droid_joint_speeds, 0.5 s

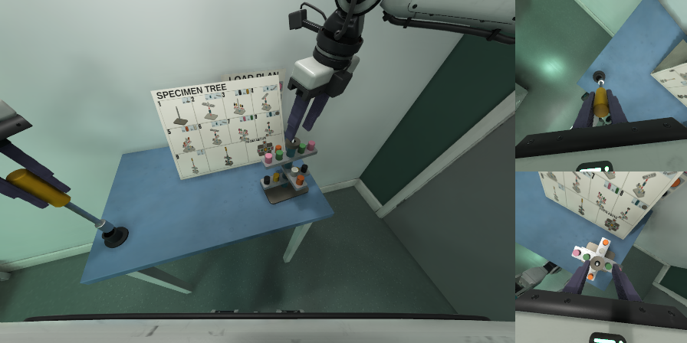R joints 115 31 -100 92 -73 82 22, 508 -105 1045, 15 12 -98, 61 -79 0, 54. L joints 141 85 -118 120 -75 107 100, 327 398 1029, 0 -1 -100, 90 -44 0, 27. Torso joints 343. Base. Head 0 50. Camera 147 1 1307, 65 0 -76, 0 -100 0

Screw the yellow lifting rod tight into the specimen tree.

[-0.32, 0.61, 0.29, 0.06, 0.16, -0.30, -1.49, 0.58, -0.09, -0.76, 0.21, -0.20, 0.43, -0.21, 0.57, 0.88, 0.000, 0.000, 0.000, 0.000, 0.00, 0.00]
